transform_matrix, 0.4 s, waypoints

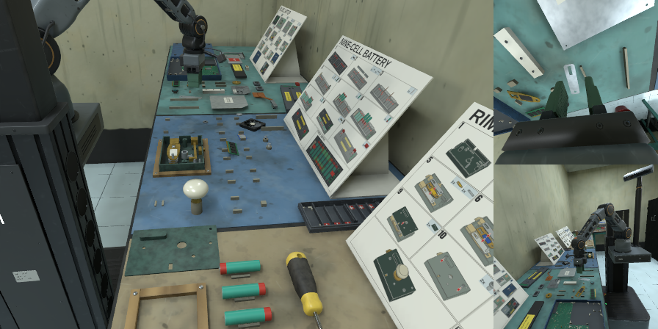R 406 -376 864, 0 1 -100, -97 24 1, 31. Base. Camera -770 -372 1225, 85 -15 -51, -15 -99 4
matrix: -0.243 -0.970 -0.004 0.406 -0.970 0.243 0.006 -0.376 -0.005 0.005 -1.000 0.864; gripper: 0.031
base: 0.000 0.000 0.000

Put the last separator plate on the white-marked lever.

matrix: -0.269 -0.963 0.003 0.418 -0.963 0.269 0.002 -0.378 -0.003 -0.002 -1.000 0.864
